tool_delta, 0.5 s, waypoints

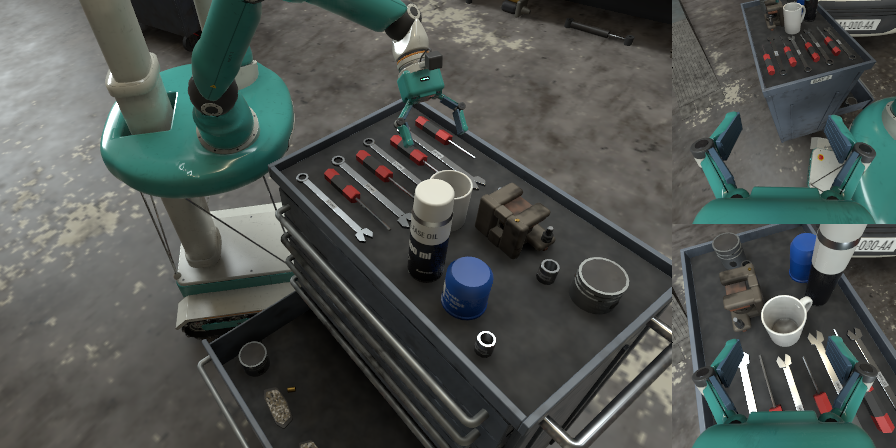R 152 590 731, 24 64 -73, -95 1 -30, 96. L 2 530 1222, 33 50 -80, -94 10 -32, 96. Camera 1574, -4 74 67, 100 6 0

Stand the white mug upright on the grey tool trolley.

done
